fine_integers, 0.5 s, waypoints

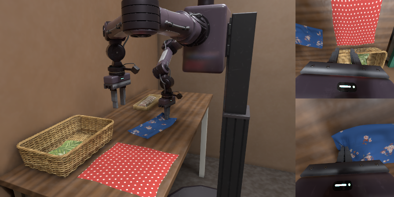R 260 -86 19, 0 0 -100, 27 96 0, 2. L 332 321 222, 0 0 -100, 17 99 0, 36. Base. Camera -113 1038 489, 39 -88 -29, -92 -40 -3
26038,-8634,1920,4276,31118,21,168,33158,32121,22181,-2689,-31255,-13,3633,0,0,0

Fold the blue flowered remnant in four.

26328,-7272,5255,4275,31124,25,285,33160,32094,22185,-2690,-31258,-12,3633,-5,7,-3
